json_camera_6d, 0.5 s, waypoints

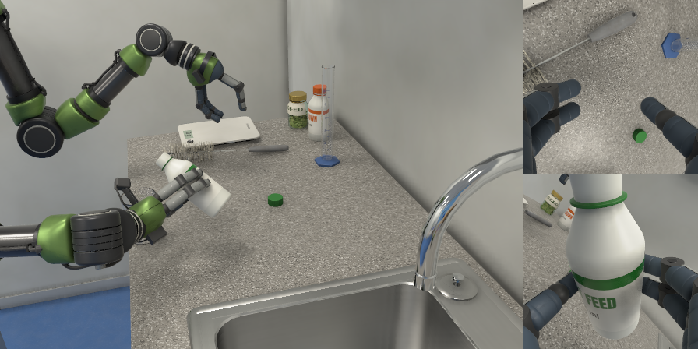R -126 24 982, 68 -46 58, 40 -44 -81, 49, tips 0 -34 145, 12 32 146, -12 32 146. L -79 -157 1274, 48 75 46, 84 -24 -48, 55, tips 0 37 145, 12 -35 146, -12 -35 146. Camera 604, -5 -88 -47
{"right": {"position": [-0.126, 0.024, 0.982], "rotation": [-0.621, -0.775, 0.115, 0.396, -0.437, -0.807], "gripper": 0.049, "thumb": [0.000, -0.034, 0.145], "index": [0.012, 0.032, 0.146], "middle": [-0.012, 0.032, 0.146]}, "left": {"position": [-0.079, -0.157, 1.274], "rotation": [0.247, -0.615, 0.749, 0.844, -0.243, -0.478], "gripper": 0.055, "thumb": [0.000, 0.037, 0.145], "index": [0.012, -0.035, 0.146], "middle": [-0.012, -0.035, 0.146]}}

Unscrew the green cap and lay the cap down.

{"right": {"position": [-0.131, 0.024, 0.985], "rotation": [-0.632, -0.766, 0.115, 0.398, -0.449, -0.800], "gripper": 0.034, "thumb": [0.000, -0.004, 0.137], "index": [0.012, 0.009, 0.139], "middle": [-0.012, 0.008, 0.139]}, "left": {"position": [-0.084, -0.163, 1.281], "rotation": [0.225, -0.627, 0.746, 0.847, -0.253, -0.468], "gripper": 0.055, "thumb": [0.000, 0.037, 0.145], "index": [0.012, -0.035, 0.147], "middle": [-0.012, -0.036, 0.146]}}
